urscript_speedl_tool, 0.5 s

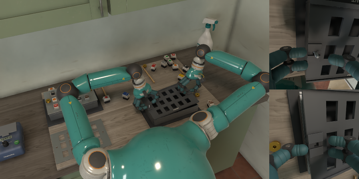R 251 893 976, -24 95 -19, -89 -30 -35, 32, tips 0 -18 126, 12 31 130, -12 31 130. L 42 896 886, 27 96 3, 88 -26 41, 33, tips 0 32 130, 12 -20 128, -12 -17 126. Base. Camera 1880, -2 66 75, 100 3 0

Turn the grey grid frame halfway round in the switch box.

speedl(in_tool([0.011, 0.032, -0.111, 0.00, 0.00, 0.00]), a=5) # right
rq_move(163) # right
set_thumb([0.000, -0.026, 0.005]) # right
set_index([0.000, 0.000, 0.000]) # right
set_middle([0.000, 0.000, 0.000]) # right
speedl(in_tool([-0.012, 0.027, -0.114, 0.00, 0.00, 0.00]), a=5) # left
rq_move(163) # left
set_thumb([0.000, 0.000, 0.000]) # left
set_index([0.000, -0.014, 0.002]) # left
set_middle([0.000, -0.024, 0.007]) # left
set_base([0.000, 0.000, 0.000])
